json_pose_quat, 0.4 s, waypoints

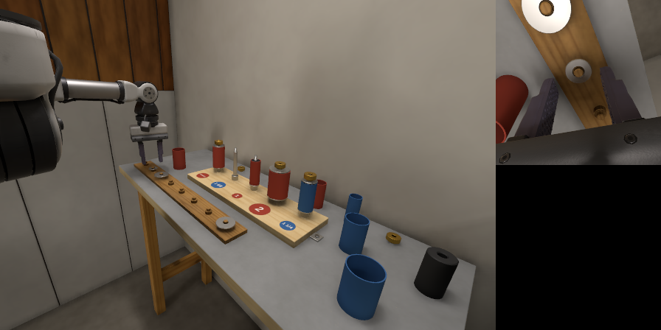R 695 260 53, 1 0 -100, -82 58 -1, 44. Base. Camera 137 -335 327, 86 36 -35, 40 -92 4
{"arm": {"position": [0.695, 0.260, 0.053], "rotation": [0.002, -0.461, 0.888, -0.003], "gripper": 0.044}, "base": [0.000, 0.000, 0.000]}

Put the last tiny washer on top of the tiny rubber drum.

{"arm": {"position": [0.695, 0.260, 0.029], "rotation": [0.000, -0.461, 0.888, 0.002]}}
